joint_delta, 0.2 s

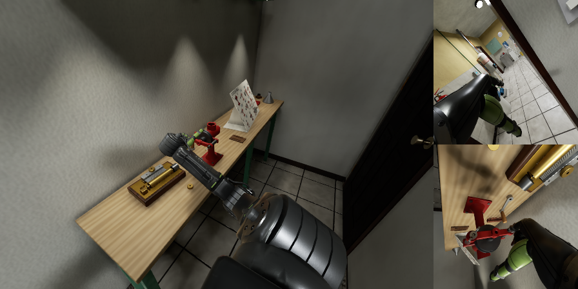R joints 26 37 1 95 -18 -86 -79, 484 -605 205, -3 -100 0, 65 -2 -76, 70, tips 15 -12 123, 14 103 125, 6 43 74, -10 40 66, -21 39 60. L joints 46 60 -16 119 46 -77 34, 532 334 343, 46 1 -89, -89 -1 -46, 72, tips 15 13 123, 15 -106 124, 6 -43 74, -10 -40 66, -22 -39 59. Torso joints 426. Base. Head -60 34. Camera 66 -76 614, 41 -72 -56, -87 -50 0

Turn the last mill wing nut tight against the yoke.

R503491489468490523515501t500500500i502503499m500500500r500500500l500500500 L501499499498499500499501i500499500m500500499l500500500 B500500500 E500500
